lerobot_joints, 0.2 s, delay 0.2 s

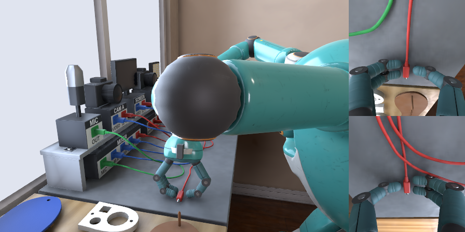R joints 120 92 -101 126 87 -79 57, 423 -334 2, 1 -19 -98, 100 5 0, 20, tips 0 -19 130, 12 18 130, -12 18 131. L joints 109 75 -82 131 87 -89 82, 401 220 1, 0 18 -98, -100 -2 -1, 21, tips 0 20 129, 12 -18 130, -12 -19 130. Torso joints 358. Base. Camera 274 730 346, 26 -93 -27, -96 -27 -1
{"right_j1.pos": 120.3, "right_j2.pos": 92.1, "right_j3.pos": -101.4, "right_j4.pos": 126.1, "right_j5.pos": 87.0, "right_j6.pos": -78.9, "right_j7.pos": 56.7, "right_grip.pos": 16, "right_thumb_x.pos": 0.0, "right_thumb_y.pos": -19.3, "right_thumb_z.pos": 129.8, "right_index_x.pos": 11.5, "right_index_y.pos": 17.9, "right_index_z.pos": 130.0, "right_middle_x.pos": -11.5, "right_middle_y.pos": 18.4, "right_middle_z.pos": 131.0, "left_j1.pos": 108.8, "left_j2.pos": 74.8, "left_j3.pos": -81.7, "left_j4.pos": 130.5, "left_j5.pos": 87.4, "left_j6.pos": -89.2, "left_j7.pos": 82.0, "left_grip.pos": 17, "left_thumb_x.pos": 0.0, "left_thumb_y.pos": 19.8, "left_thumb_z.pos": 129.5, "left_index_x.pos": 11.5, "left_index_y.pos": -18.0, "left_index_z.pos": 129.9, "left_middle_x.pos": -11.5, "left_middle_y.pos": -18.7, "left_middle_z.pos": 130.4, "t1.pos": 358.5, "forward.pos": 0.0, "left.pos": 0.0, "turn_left.pos": 0.0}

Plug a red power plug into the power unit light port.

{"right_j1.pos": 120.2, "right_j2.pos": 92.0, "right_j3.pos": -101.3, "right_j4.pos": 126.1, "right_j5.pos": 87.0, "right_j6.pos": -78.8, "right_j7.pos": 56.8, "right_grip.pos": 8, "right_thumb_x.pos": 0.0, "right_thumb_y.pos": -14.4, "right_thumb_z.pos": 129.9, "right_index_x.pos": 11.5, "right_index_y.pos": 14.0, "right_index_z.pos": 131.0, "right_middle_x.pos": -11.5, "right_middle_y.pos": 12.4, "right_middle_z.pos": 131.0, "left_j1.pos": 108.7, "left_j2.pos": 74.7, "left_j3.pos": -81.8, "left_j4.pos": 130.4, "left_j5.pos": 87.4, "left_j6.pos": -89.2, "left_j7.pos": 82.0, "left_grip.pos": 9, "left_thumb_x.pos": 0.0, "left_thumb_y.pos": 14.8, "left_thumb_z.pos": 129.5, "left_index_x.pos": 11.5, "left_index_y.pos": -14.2, "left_index_z.pos": 131.0, "left_middle_x.pos": -11.5, "left_middle_y.pos": -13.7, "left_middle_z.pos": 130.4, "t1.pos": 358.4, "forward.pos": 0.2, "left.pos": 0.1, "turn_left.pos": 0.0}
